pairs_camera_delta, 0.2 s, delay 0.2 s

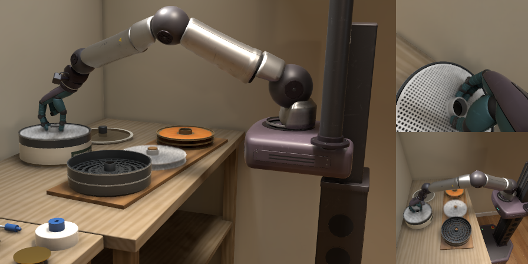R -451 -18 1647, 0 97 26, -94 -9 33, 31, tips 15 20 124, 24 66 125, 6 67 126, -10 43 56, -22 42 51. Base. Camera 1344, 2 -97 -24

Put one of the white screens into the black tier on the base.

position x=+0 y=+20 z=+6 grip=-16 thumb thumb_x=+1 thumb_y=+16 thumb_z=-3 index index_x=-1 index_y=-7 index_z=-2 middle middle_x=+0 middle_y=-9 middle_z=-3 ring ring_x=+0 ring_y=-1 ring_z=+0 little little_x=+1 little_y=+0 little_z=+0 | base forward=+0 left=+0 turn_left=+0.0
